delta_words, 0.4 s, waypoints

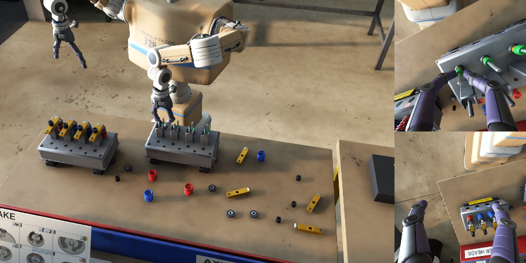R -507 844 1320, 0 100 0, 88 0 -48, 126, tips 0 -74 146, 0 74 147. L -128 1019 1139, 0 100 0, 84 0 -54, 11, tips 0 13 146, 0 -14 146. Base. Camera 1142, 0 68 73, 100 -1 0

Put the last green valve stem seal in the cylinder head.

Rt500500500i500500500 L right 0 tipaway 0 close 1t500501500i500499500 B500500500
